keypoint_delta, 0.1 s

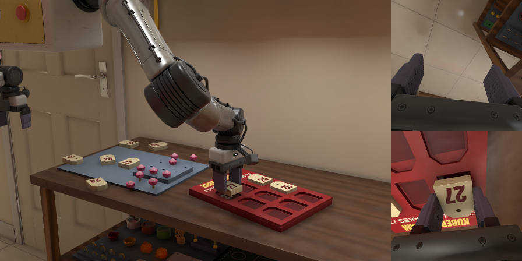R 83 446 1126, 0 100 0, -72 0 -69, 47. L -660 381 1558, 0 100 0, 94 0 -33, 94. Camera 499, 0 26 97, 100 1 0

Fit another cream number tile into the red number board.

R501506500493500494504500506 L500500500
